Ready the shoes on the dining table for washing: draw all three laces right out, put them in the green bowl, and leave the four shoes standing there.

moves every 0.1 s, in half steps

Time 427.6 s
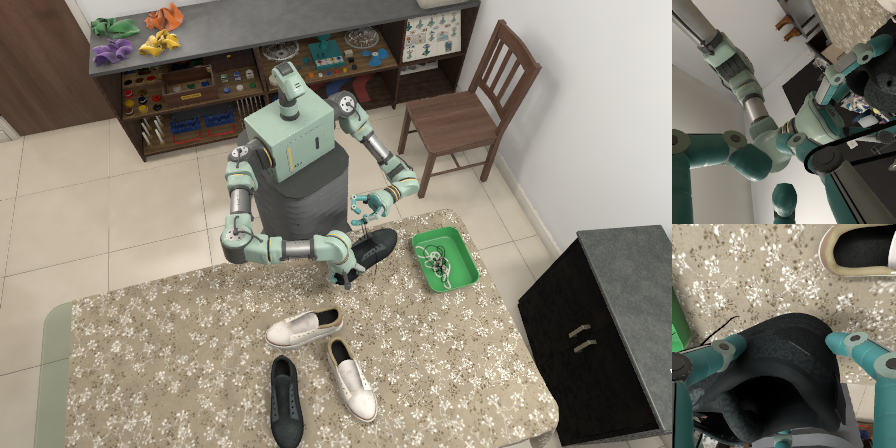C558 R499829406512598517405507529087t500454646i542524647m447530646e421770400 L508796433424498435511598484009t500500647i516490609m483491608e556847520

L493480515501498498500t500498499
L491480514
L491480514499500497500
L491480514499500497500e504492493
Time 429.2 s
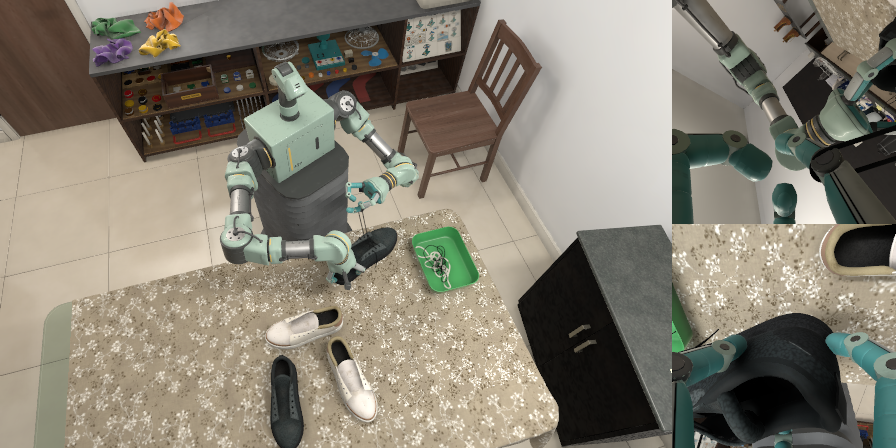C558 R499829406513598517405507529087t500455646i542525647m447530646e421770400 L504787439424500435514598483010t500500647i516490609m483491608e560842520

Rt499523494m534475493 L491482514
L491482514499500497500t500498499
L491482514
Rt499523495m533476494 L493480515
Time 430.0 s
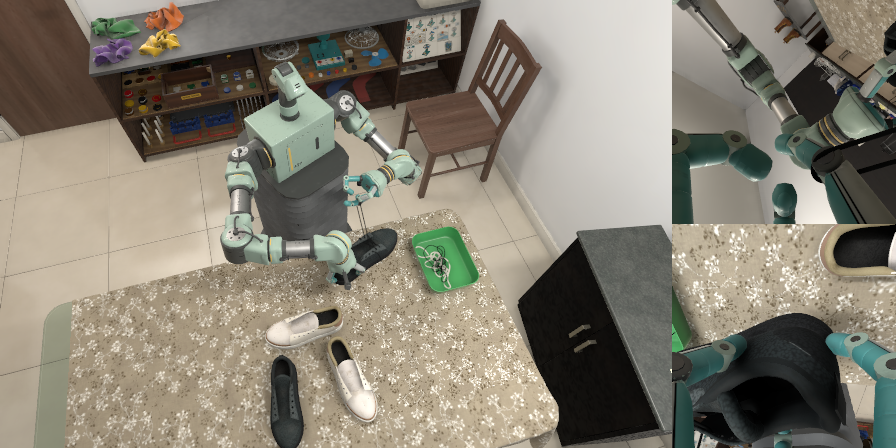C558 R499829406512598517405507529087t500455646i542525647m447530646e421770400 L502782442424501435516597482010t500499646i516490609m483491608e563838519

L491482514
L491482514499500497500
L493482515t500499500
L493482515499500497500
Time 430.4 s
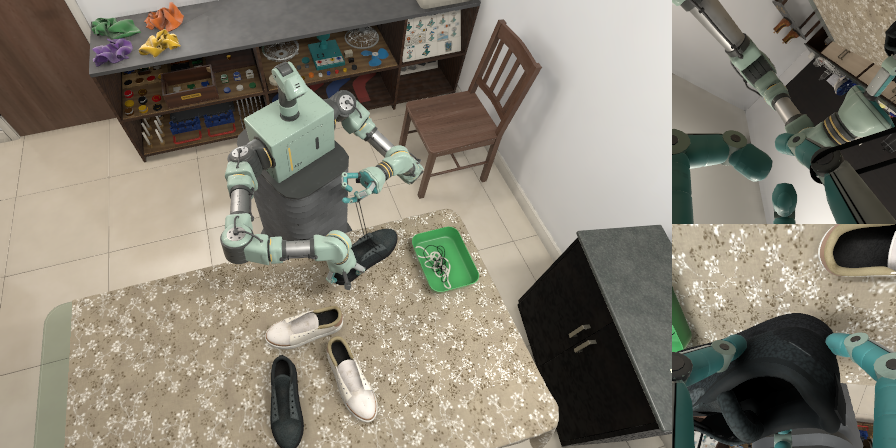C558 R499829406512598516405507529087t500455646i542525647m447529646e421770400 L501780444425501434517597482010t500500647i516490609m483491608e564836519

L493482515
L493482515t500500499
L491482514e502490494
L491482514499500497500e502490492
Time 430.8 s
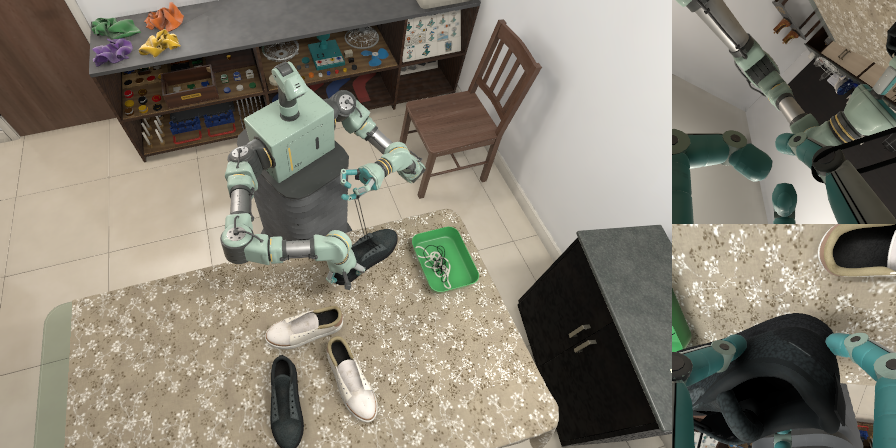C558 R499829406512598516405507529087t500455646i542525647m446529646e421770401 L500778446425502434518597482009t500500646i516490609m483491608e565834518

L491482514
L493482515t500499500
L497484516501498496500
L512490527510496489500
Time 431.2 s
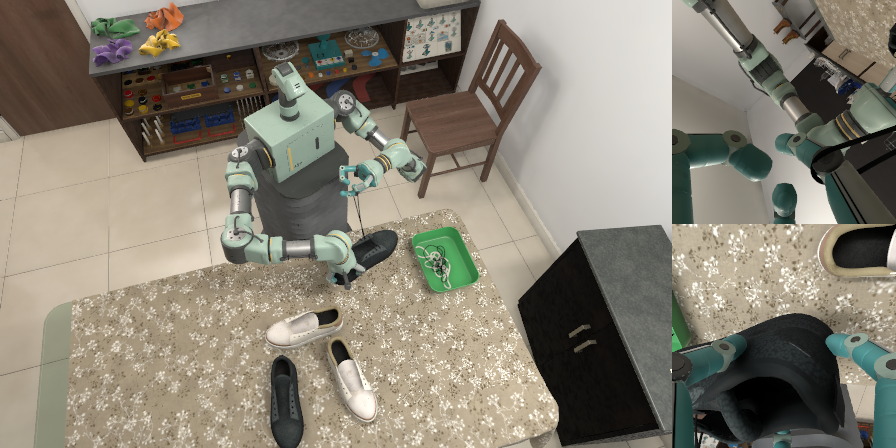C558 R499830406512598516405507529087t500455646i542525646m446529646e421770400 L499776447425502434519596482010t500500646i516490609m483491608e566832518

L531500540521494481500
L550508552529492474500t500501500
L563512560535490469500
L568514564538490466500e572390582
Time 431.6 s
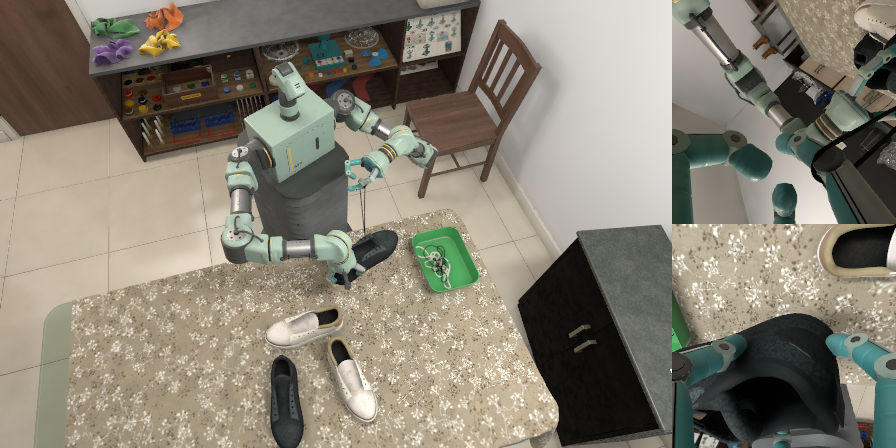C558 R499830406512598516405507530087t500455646i542525646m446529646e421770401 L505777453428518433530595494009t500500646i516490609m483491608e576821526

L570514565540488467500e560388580
L568514564541488465500e549394575
L570516565540488467500e539396576
L575520568540490467500
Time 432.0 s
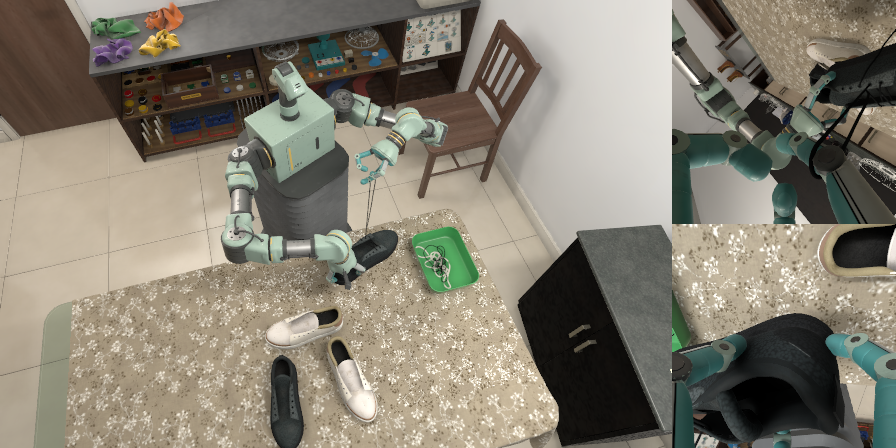C558 R499830406512598516405507530087t500455646i542525646m446529646e421770401 L516780463438544435546588515010t500500646i516490609m483491608e584804538

L583524575537492470500
Rt499524494i475487494m535477493 L593530583535492471500
L601536590531494474500
L606540593529496474500
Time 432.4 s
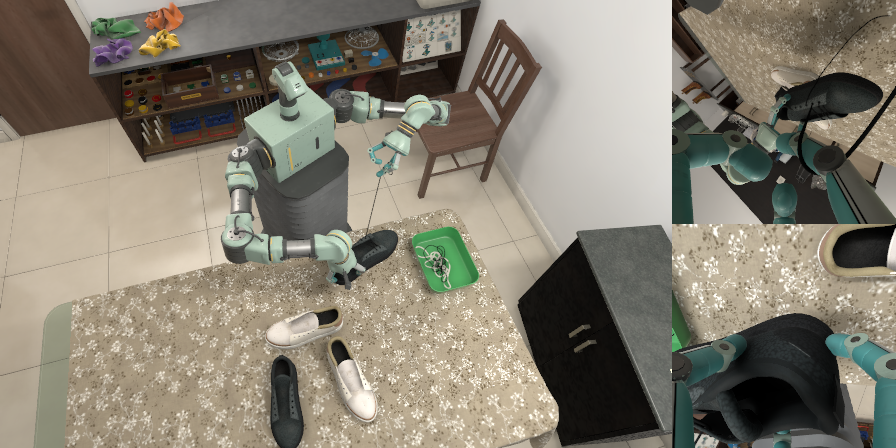C558 R499830406512598516405507530087t500455646i542525646m446529646e422770401 L531786476450565444558574534010t500500646i516490609m483491608e588794553

L610542596529496476500
L610544596529496476500
L609544598529496476500
L608544596529496476500
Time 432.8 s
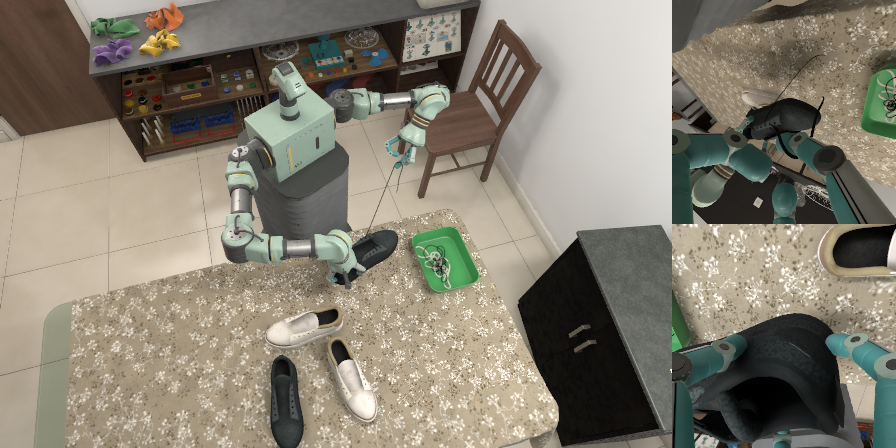C558 R499830407512598516405507530087t500455646i542525646m446529646e422770401 L546793489458577452564562544010t500500646i516490609m483491608e587790570

L608544596529496476500
L608544596529496476500
L606544593527496475500
L596544579526496477500
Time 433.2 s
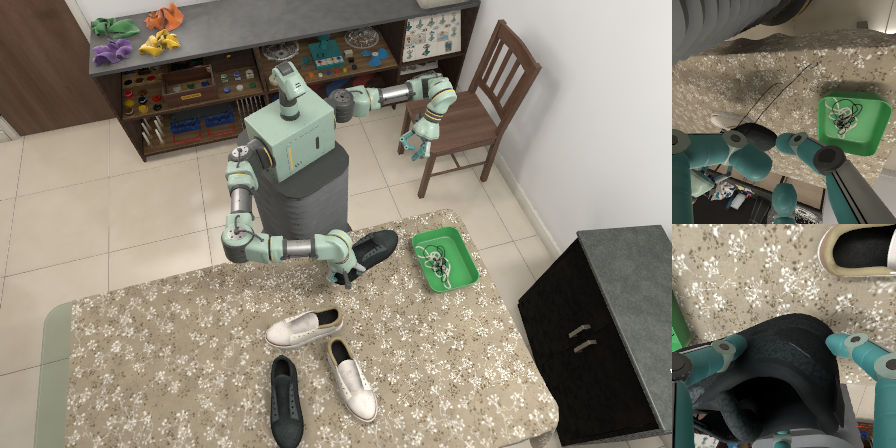C558 R499830407512598516405507530087t500455646i542525646m446529646e422770401 L563800503469588463570547553010t500500646i516490609m483491608e585788583

Rt499524494m536478493 L575542554526498479500
L530530499519498485500e512506464
L485518449513498492500
Rt499523494i475487494m537477492 L468508437
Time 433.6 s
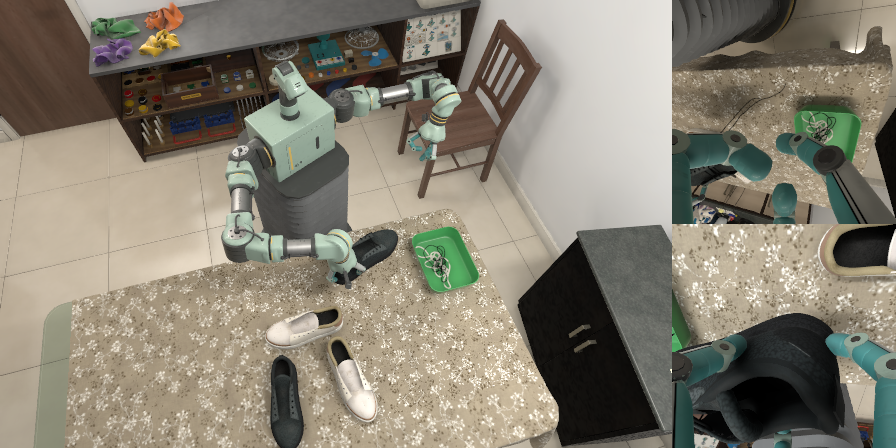C558 R499829407512598516405507530087t500455646i542525646m447529646e422770401 L571806506477594473573535559010t500500646i516490609m483491608e585788583

L471502453504500499500
hold
hold
hold
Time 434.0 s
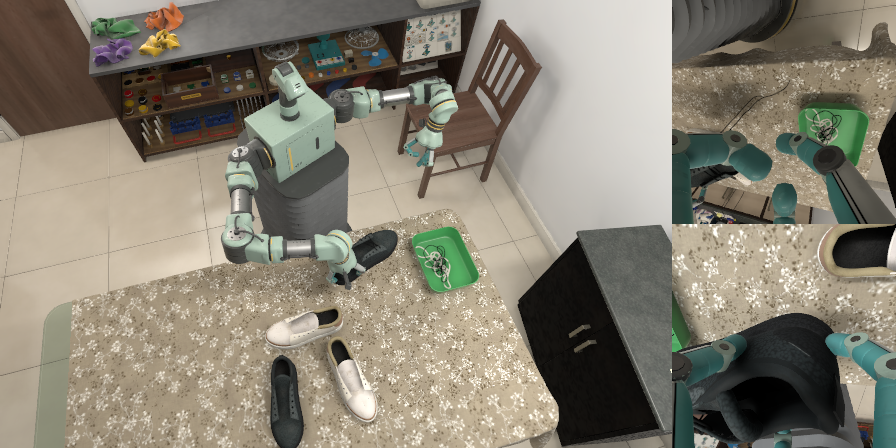C558 R499830406512598516405507530087t500455646i542525646m447529646e422770401 L568807501477594474573534560010t500500646i516490609m483491608e586788577

hold
hold
hold
L497498497
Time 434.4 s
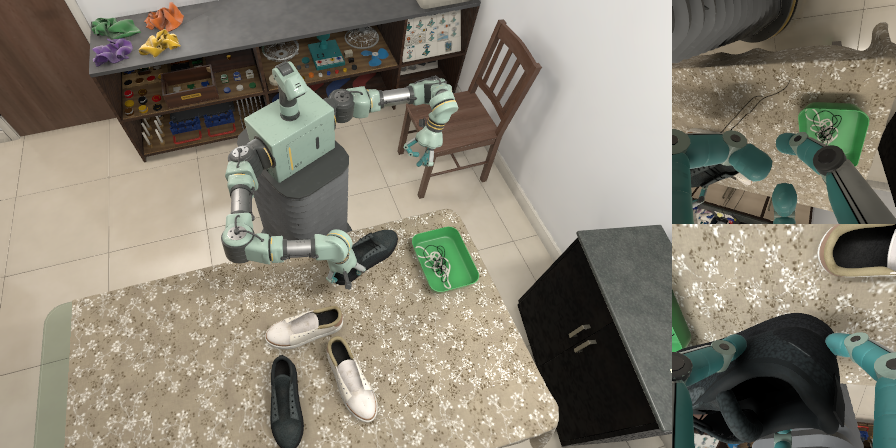C558 R499830406512598516405507530087t500455646i542525646m447529646e422770401 L568807501477594474573534559010t500500646i516490609m483491608e586788576

L495498496
hold
hold
hold
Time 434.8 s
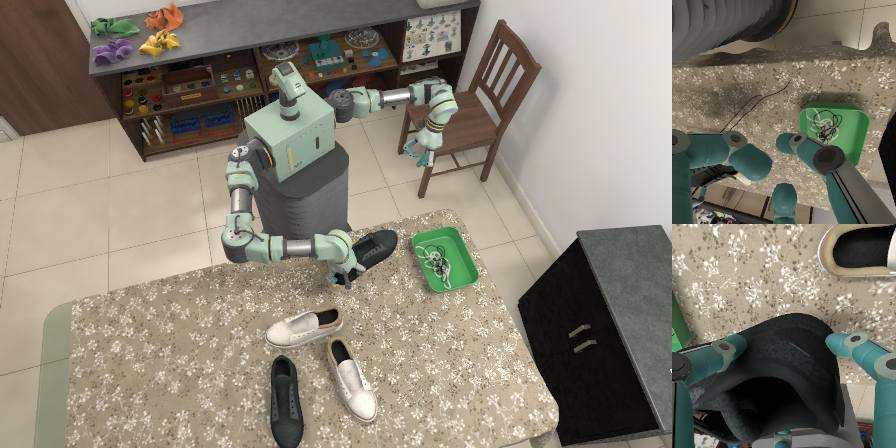C558 R499830407512598516405507530087t500455646i542525646m447529646e422770401 L568807501477594474573534559010t500500646i516490609m483491608e587788576

hold
L497496501
L490496486
L467498452499500502500
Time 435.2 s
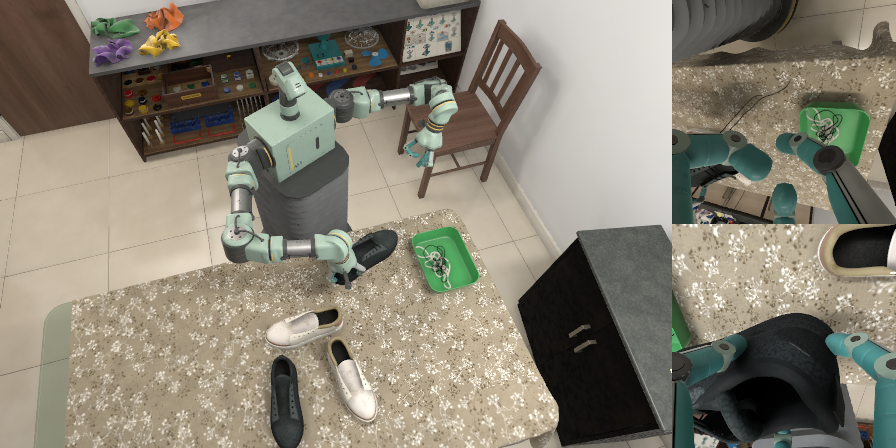C558 R499829407512598516405507530087t500455646i542525646m447529646e422770401 L568807500477594474573534559010t500500646i516490609m483491608e587788576

L445500415
L428502386501500504500
L419502373
L416500370501500504500
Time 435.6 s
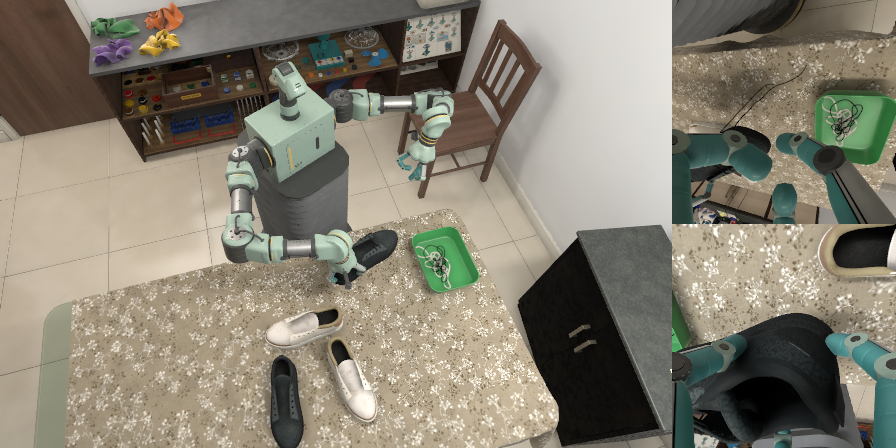C558 R499830406512598516405507530087t500455646i542525646m447529646e422770401 L558807484475594475572535560010t500500646i516490609m483491608e588788560

L416500370501500504500e485500344
L415500372501500504500e476504345
L415500372501500504500e468508347
L416502370501500504500
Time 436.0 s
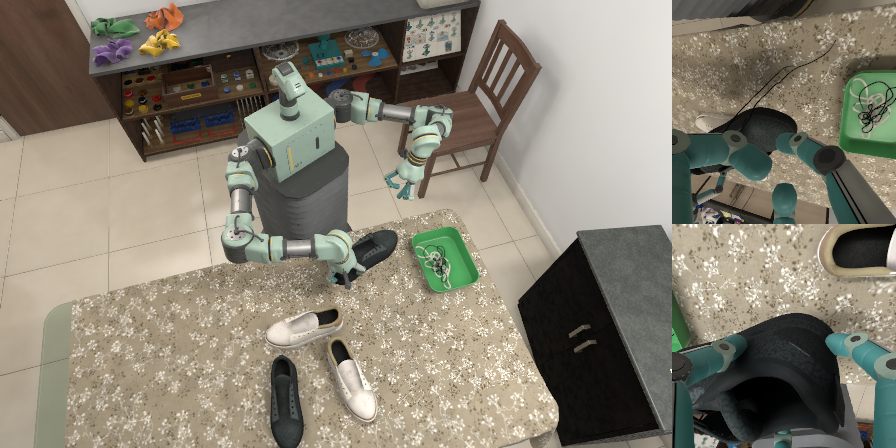C558 R499829406512598516405507530087t500455646i542525646m447529646e422770401 L548808467473593476572536560010t500500646i516490609m483491608e586787538

L418502370501500504500
L418502370501500504500
L417500372501500504500
L419502375501500504500e427506369
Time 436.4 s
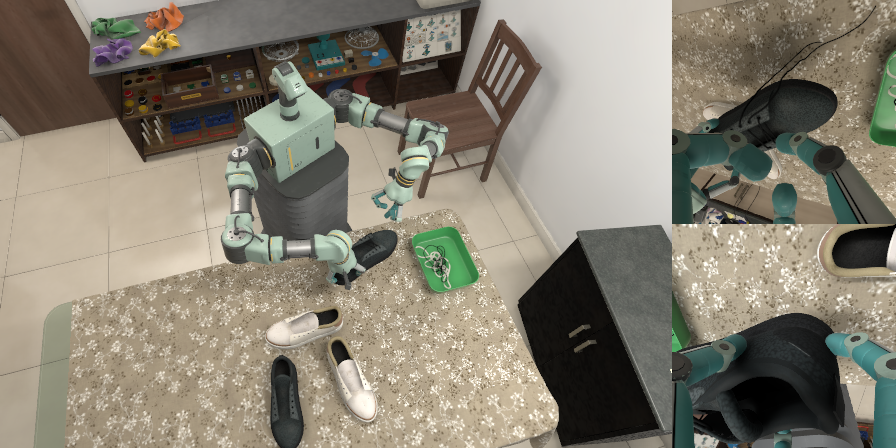C558 R499830406512598516405507530087t500455646i542525646m447529646e422770401 L534808444471593477571537560010t500500646i516490609m483491608e578787517

L426502386
L438502404
L454500433499500502500
L474498462
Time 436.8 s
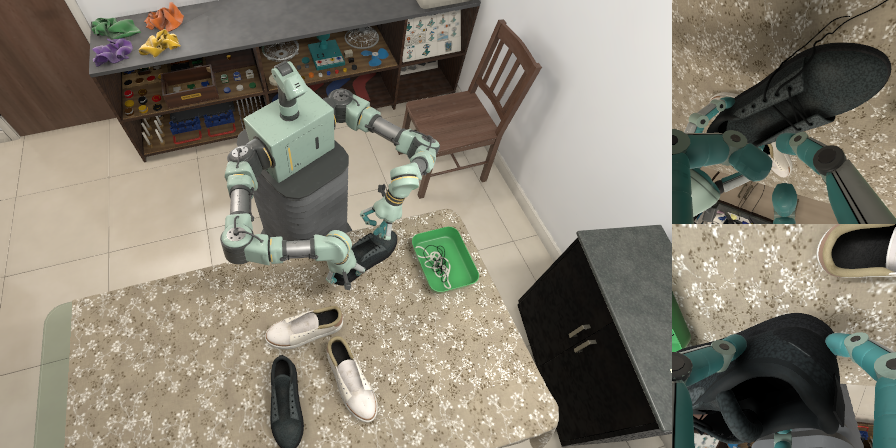C558 R499830406512598516405507530087t500455646i542525646m447529646e421770400 L525809430470593478570537560010t500500646i516490609m483491608e568787501

hold
L497498497
hold
hold
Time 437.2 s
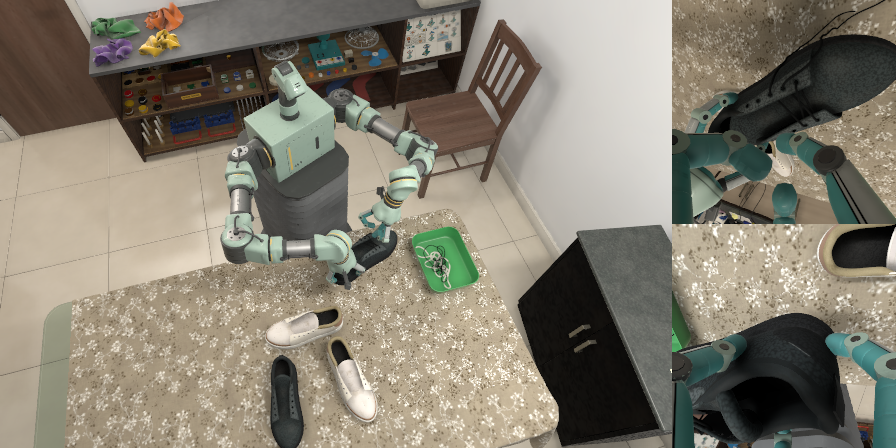C558 R499830406512598516405507530087t500455646i542525646m447529646e421770400 L524809428469593478570538560010t500500646i516490609m483491608e566787499

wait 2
L499496504
L500496506
L502496507
L502496507
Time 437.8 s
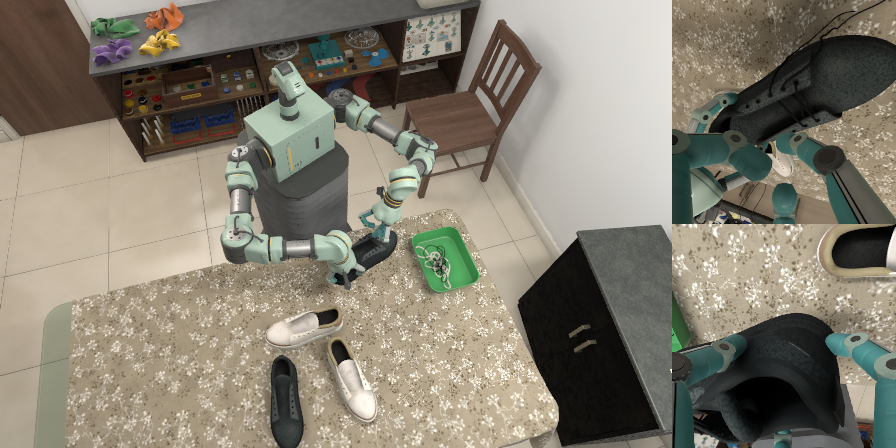C558 R499830406512598516405507530087t500455646i542525646m447529646e421770400 L524809429469592478570538560010t500500646i516490609m483491608e567787499

hold
hold
L495512503510500489500
L492526499518500476500
L488540498528500467500
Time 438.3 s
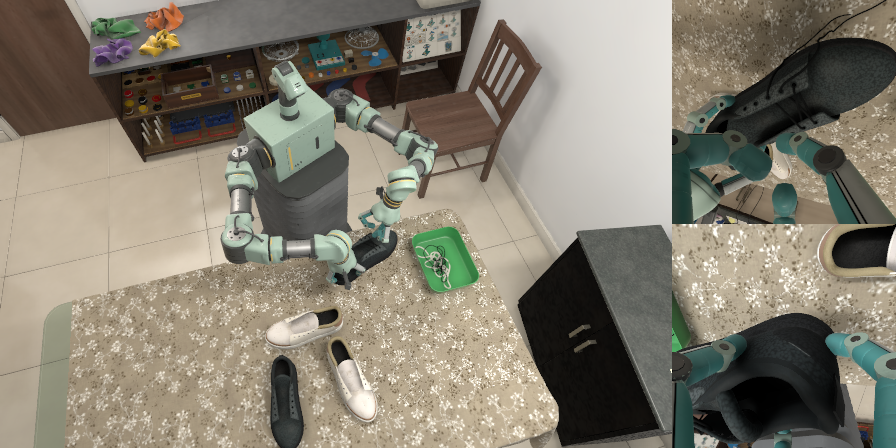C558 R499830406512598516405507530087t500455646i542525646m447529646e421770400 L524811429473594481572533561010t500500646i516490609m483491608e566785498

L486544498531500462500
L488548498532500460500
L488546498529500461500
L492544499522500471500e449492456
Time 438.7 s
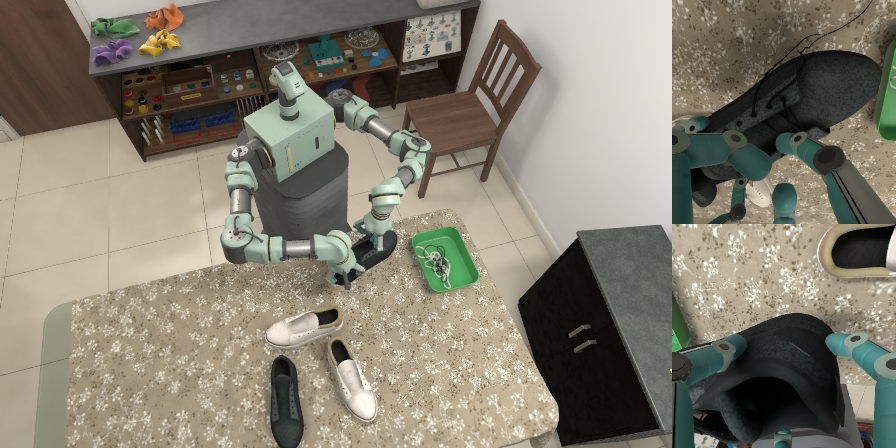C558 R499830406512598516405507530087t500455646i542525646m447529646e421770400 L523818428492600497576508565010t500500646i516490609m483491608e558778491

L493538502
L497534503
L497530503
L494520500497500503500
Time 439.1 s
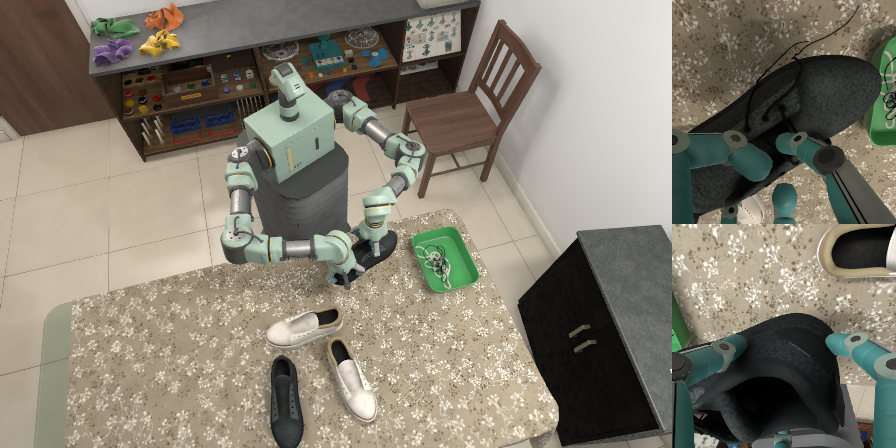C558 R499830406512598516405507530087t500455646i542525646m447529646e422770401 L522824428499600503576499565010t500500646i516490609m483491608e555780488

L490512497494500506500
L488502492491500510500
L486498491490500511500
L486496491490500511500
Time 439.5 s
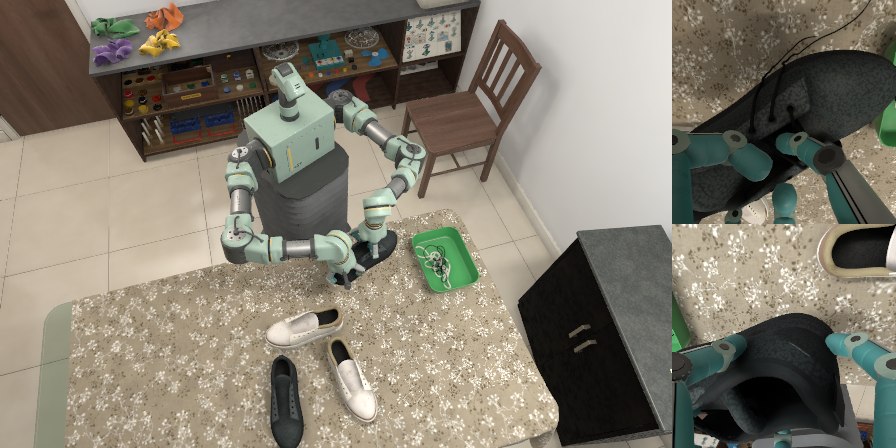C558 R499830406512598516405507530087t500455646i542525646m447529646e422770401 L521826427496600500576503565010t500500646i516490609m483491608e555783488

L486496491489500513500
L489496494483500520500
L494496498476500528500
L497496501469498536500t500499501e538586538
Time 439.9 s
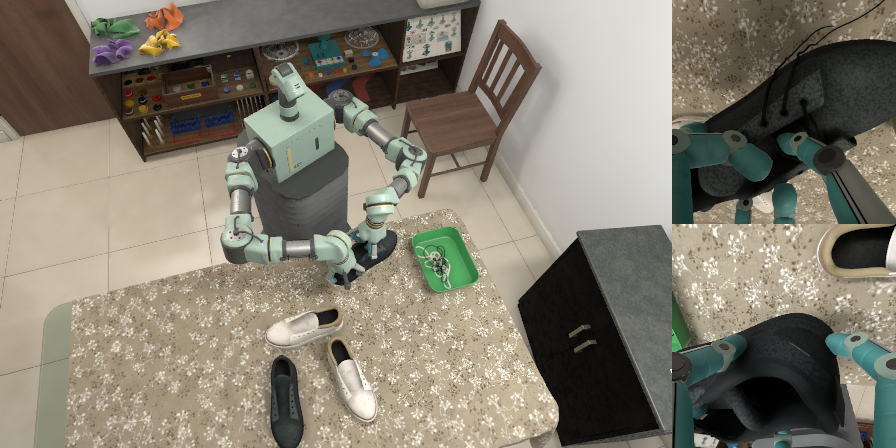C558 R499830406512598516405507530087t500455646i542525646m447529646e421770401 L518825425488599494575513564010t500500646i516490609m483491608e557788490

L501496504466498540500
L501496504466498541500
L501496503466498540500
L499498502466498540500
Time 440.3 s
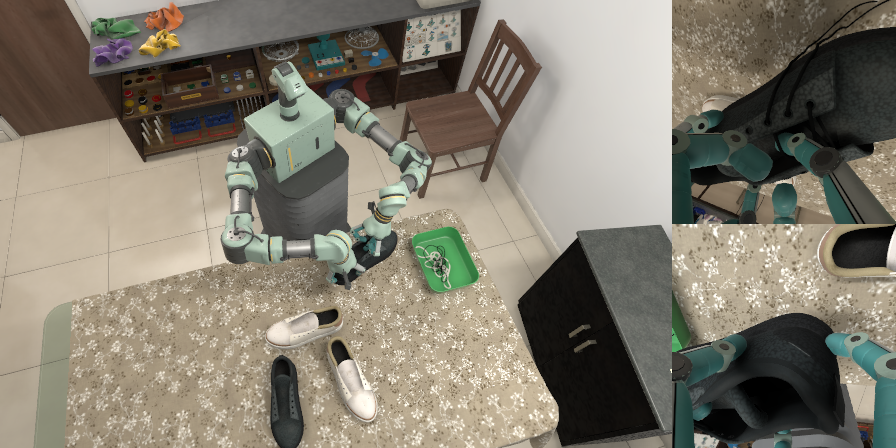C558 R499830406512598516405507530087t500455646i542525646m447529646e421770401 L518825424467591475569541560010t500500647i516490609m483491608e563802497

L499496502464498539500t500500499
L499496502464498541500
L501494503463498543500
L501494503463498543500e483612545
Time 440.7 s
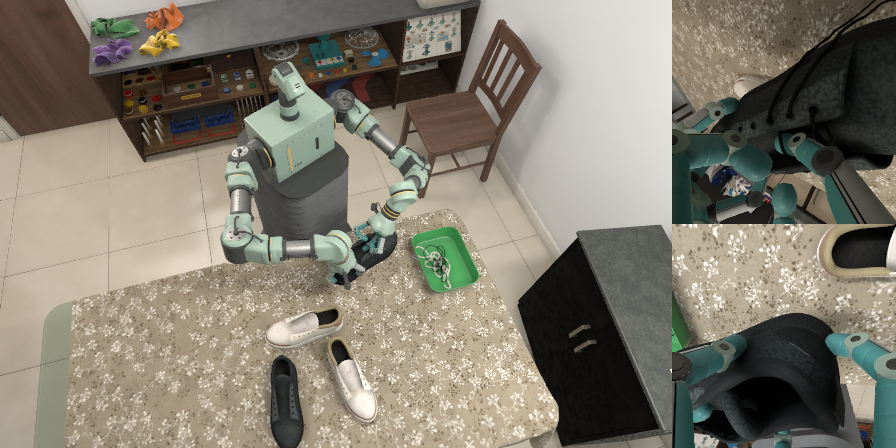C558 R499830406512598516405507530087t500455646i542525646m447529646e421770400 L517825424452579462559561552010t500499646i516490609m483491608e565817504

L501494503463498543500
L499492502463498543500
L499492502463498543500
L499484502463498543500
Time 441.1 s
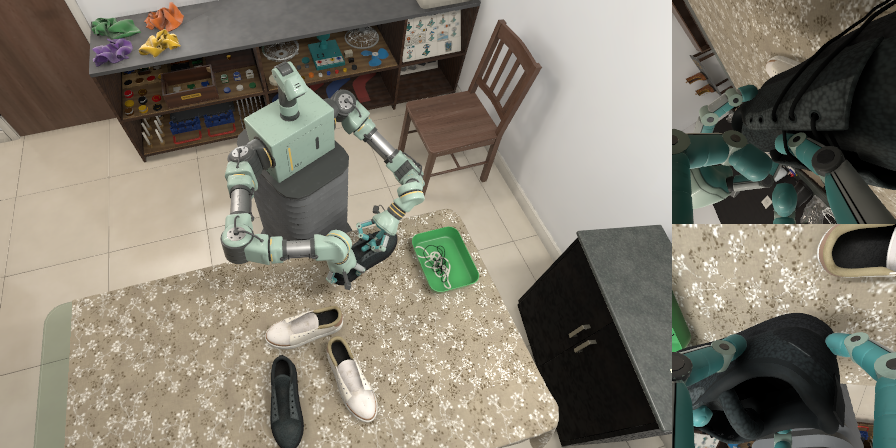C558 R499830406512598516405507530087t500455646i542525646m447529646e421770400 L517823423437558448543582539010t500500646i516490609m483491608e561832511

L501476503463498543500
L501470503463498543500
L499466502465498543500e442572511
L503466499473498538500
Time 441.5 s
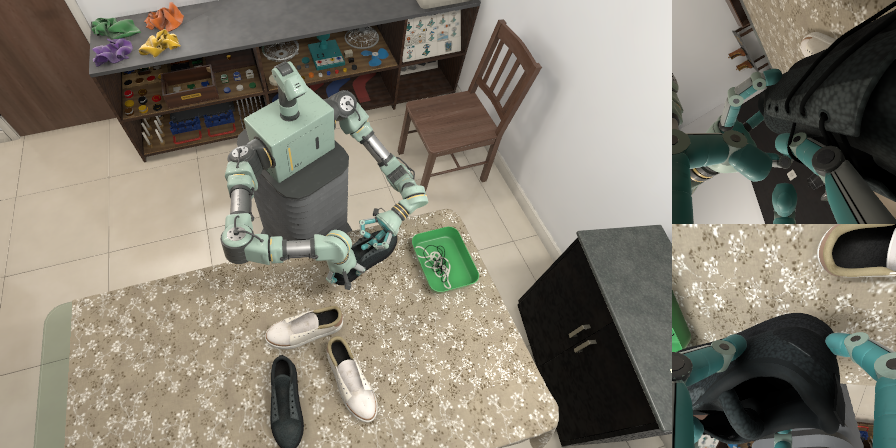C558 R499830406512598516405507530087t500455646i542525646m447530646e421770401 L516819423427529438520596520009t500500646i516490609m483491608e554845515

L504468495483498532500
L505468491491498527500
L506470489496498524500
L506470489499498523500
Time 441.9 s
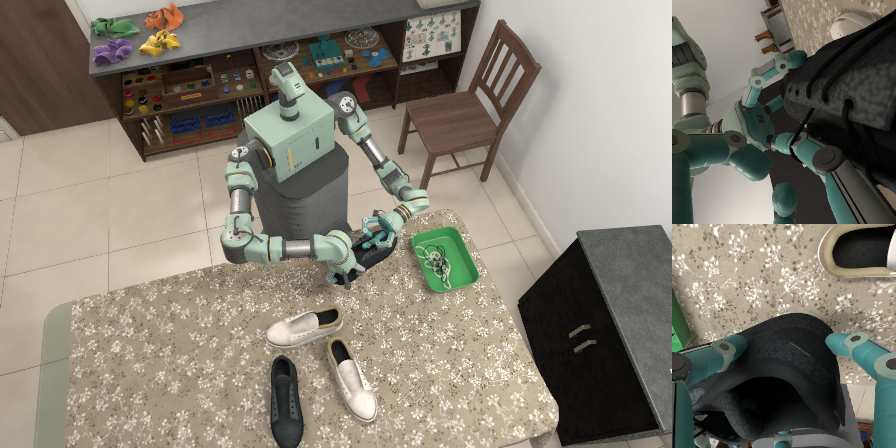C558 R499829406512598516405507529087t500455646i542525646m447530646e421770401 L517814421424512436505599513009t500500647i516490609m483491608e549849514

L506470489500500521500
L506470489500500521500
Rt499524494i475488494m537475492 L506470489500500521500t500499500
Rt499524494m536476492 L506470489499498523500
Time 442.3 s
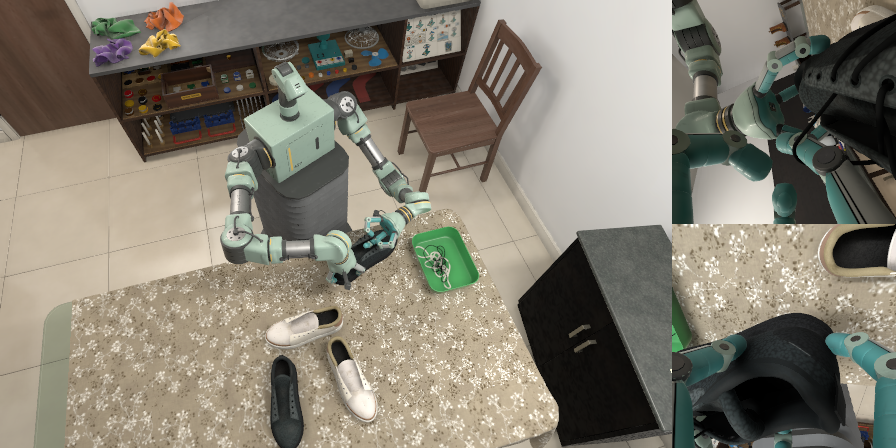C558 R499829406512598516405507530087t500455646i542525646m447530646e421770400 L518811420423505436495599513010t500501647i516490609m483491608e548849512

L506472489500498521500
L504478493
hold
L502490501501500504500
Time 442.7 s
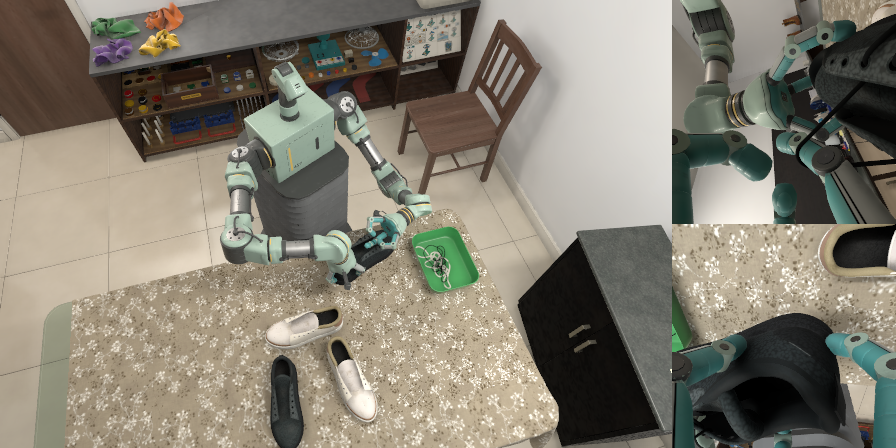C558 R499829406512598516405507530087t500455646i542525646m447529646e421770400 L519807418424497435485598513010t500501647i516490609m483491608e547849511

L499494502499500502500t500498499
hold
hold
hold
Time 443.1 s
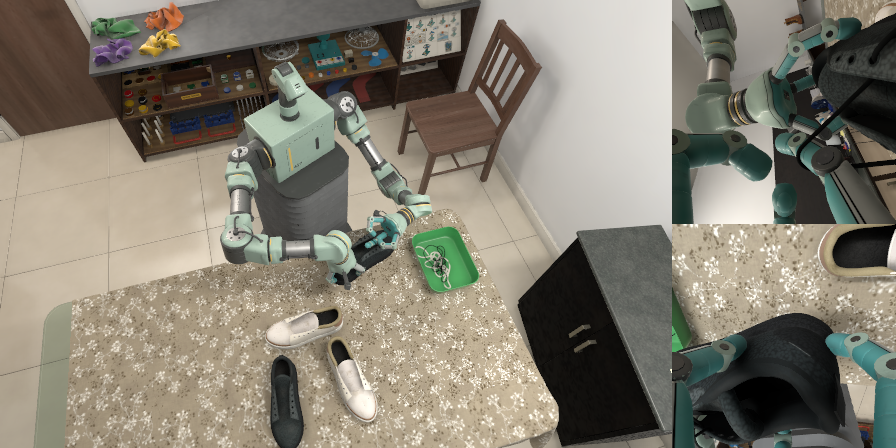C558 R499830406512598516405507530087t500455646i542525646m447529646e421770400 L519806417424496435484598513009t500500647i516490609m483491608e546849511

hold
hold
hold
hold
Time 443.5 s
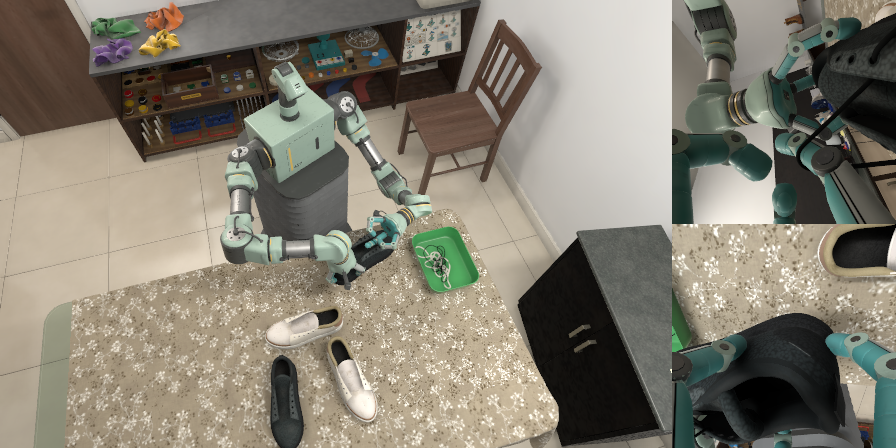C558 R499830406512598516405507530087t500455646i542525646m447529646e421770401 L519806417424496435484598513009t500500647i516490609m483491608e546849511

hold
hold
hold
hold
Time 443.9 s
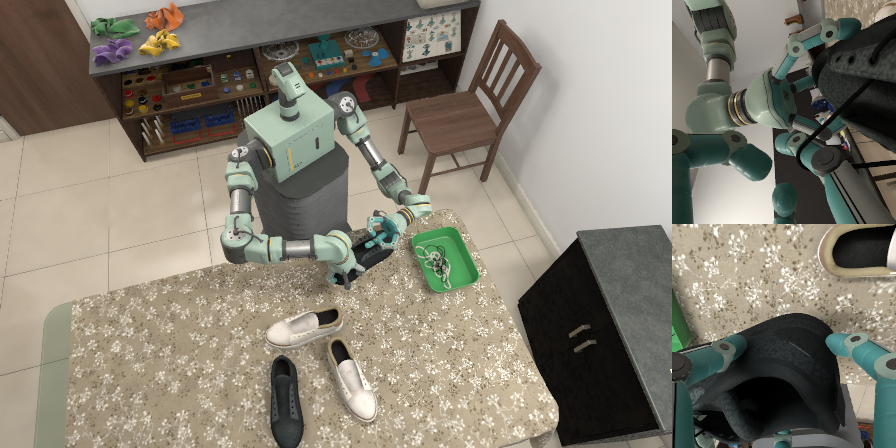C558 R499829406512598516405507530087t500455646i542525646m447529646e421770401 L519806417424496435484598513010t500500647i516490609m483491608e546849511

hold
hold
Lt500500499
hold
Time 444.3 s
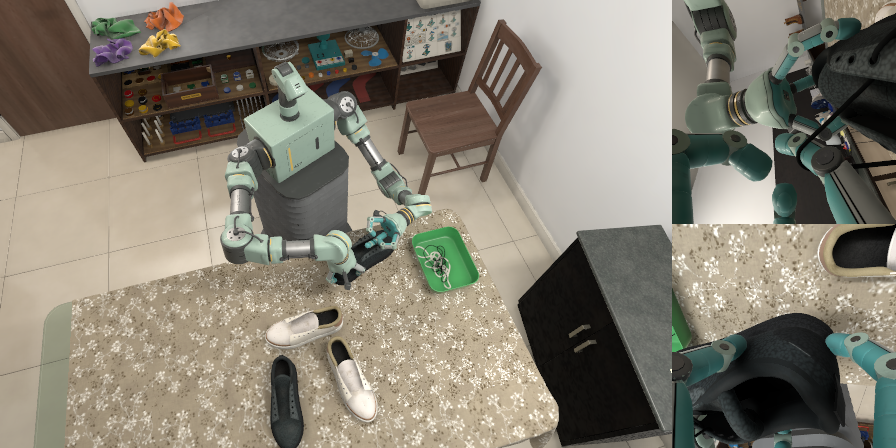C558 R499829406512598516405507530087t500455646i542525646m447529646e421770401 L519806417424496435484598513010t500500646i516490609m483491608e546849511

L501496504
L504492501
L504486499502500501500t500500501
L508482496
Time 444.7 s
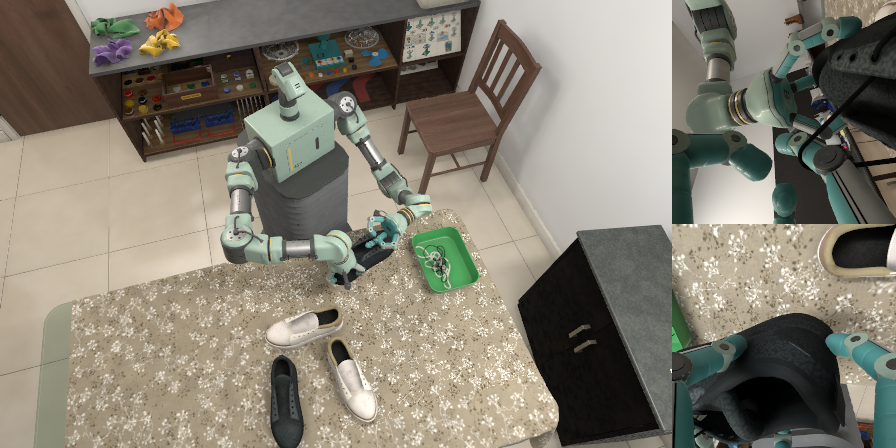C558 R499830406512598516405507530087t500455646i542525646m447529646e421770401 L519806417424496435484598513010t500500646i516490609m483491608e547848511

L508478496
Rt499524494m535476493 L508478494502500501500
L508478494t500498499
L510478495
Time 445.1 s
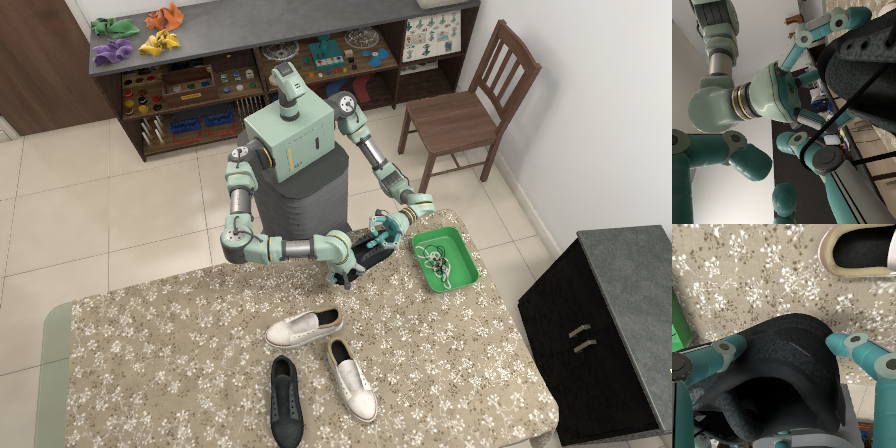C558 R499829406512598516405507530087t500455646i542525646m446529646e421770400 L520804416424497435484598514010t500501647i516490609m483491608e548846509

L510478495
L509478497503500499500t500498499
L509478497t500497499
Rt499524495m535478494 L510478495
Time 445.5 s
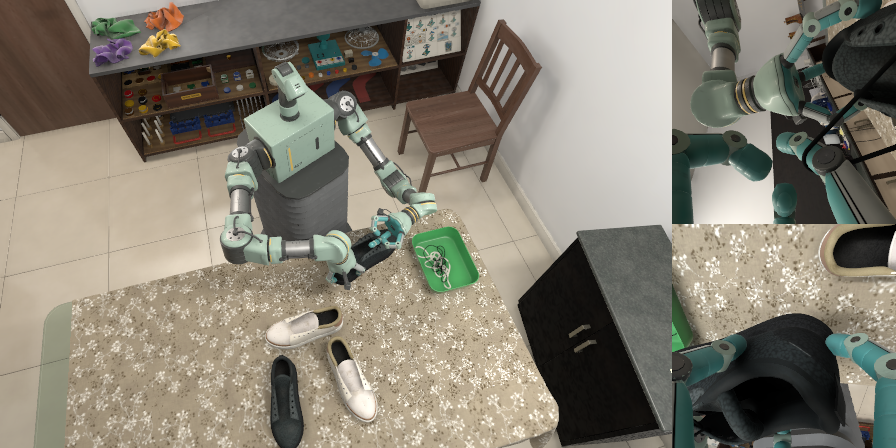C558 R499829406513598516405507530087t500455646i542525646m446529646e421770400 L522801415424497435484598515010t500501647i516490609m483491608e550843508

L510478495502500501500
L508478494
Rt499524494i476487494m536477493 L508476496502500501500
L510476495
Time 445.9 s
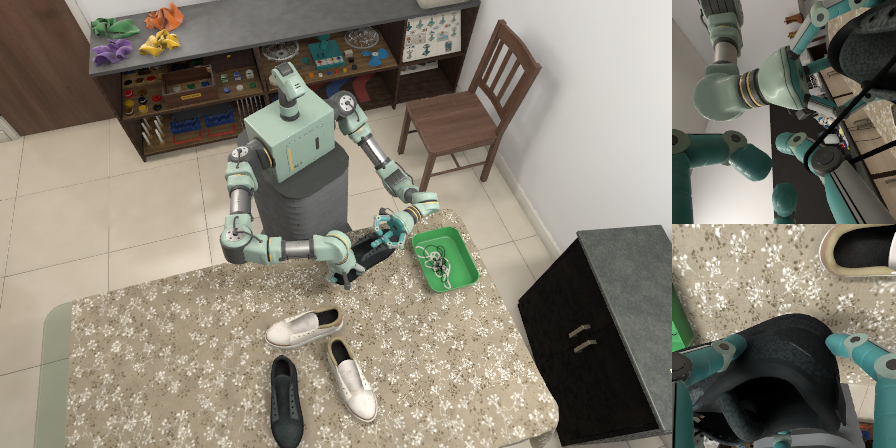C558 R499829406513598517405508530087t500454646i542525646m446529646e421770400 L523798414424498435483597516009t500500647i516490609m483491608e551841507

L510478495t500497498
L510478495503502499500
L510478495
L510476495t500498499
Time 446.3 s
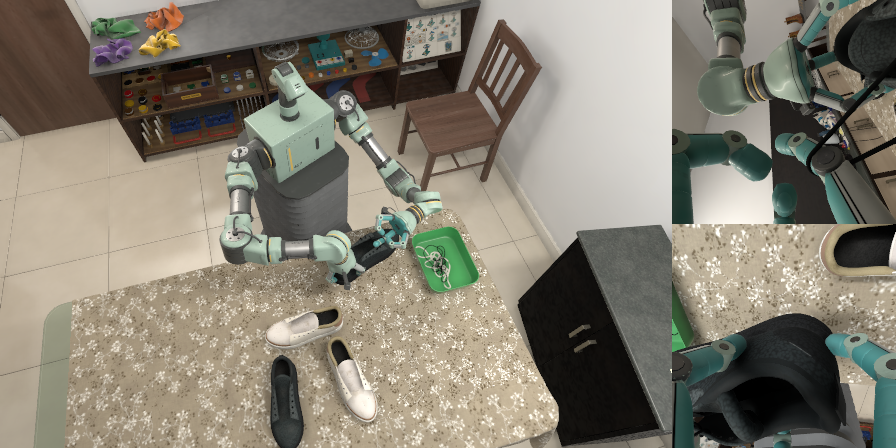C558 R499829406513598517405508530087t500454646i542525647m446529646e421770400 L525796412423498436483597517010t500500646i516490609m483491608e553838505

Rt499524494m536478493 L509478497502500501500
L509478497502500501500
L509478497
L510478495503500499500
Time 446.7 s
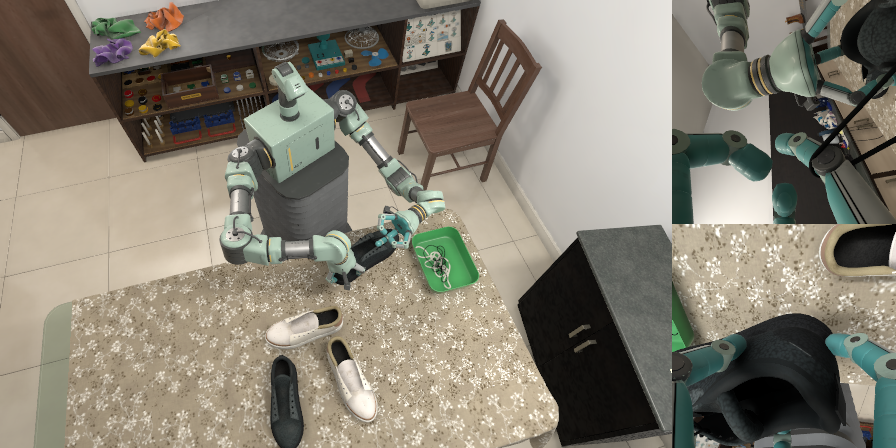C558 R499829406513598517405508530087t500454646i542525646m446529646e421770400 L526793411423498436483597518009t500500646i516490609m483491608e554835504

L508478494503500499500
L508478494
L510478495503500499500
L509478497
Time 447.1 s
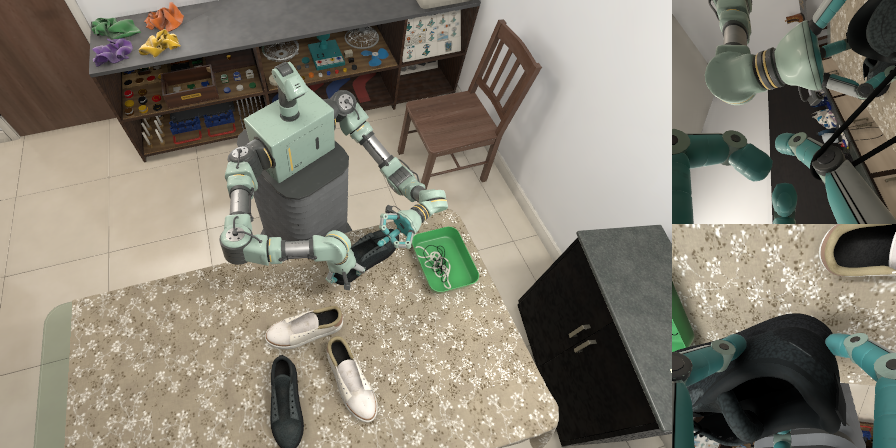C558 R499829406513598517405508530087t500454646i542525646m446529646e421770400 L528791410423499436483597519009t500500646i516490609m483491608e555832503

L509476497503502499500t500498500
Rt499523495i476486494m537478493 L510478495
Rt499524495 L510478495
L508478494503500499500
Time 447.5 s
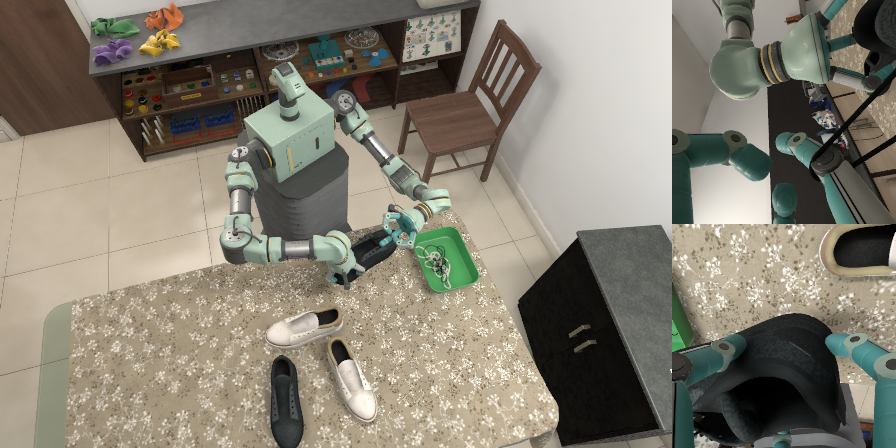C558 R499829406513598517405508530087t500454646i542525647m446529646e421770400 L529788409423499436483596520009t500500647i516490609m483491608e556829501

L508478494
Rt499524494m538477492 L508478496504500499500
L509478497t500498498
L509478497
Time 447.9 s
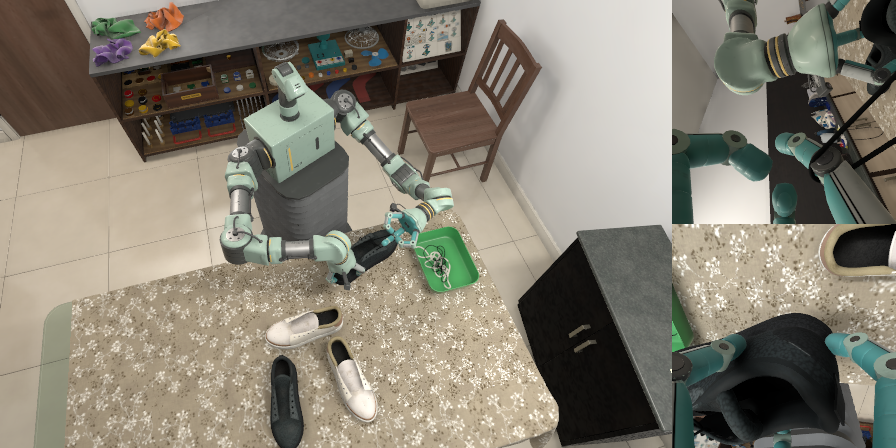C558 R499829406513598517405507530087t500454646i542525646m447529646e421770400 L531785408423500436482596522010t500500647i516490609m483491608e557825500

L510478495
L510478495
L510478495502502501500t500499500
L509478497
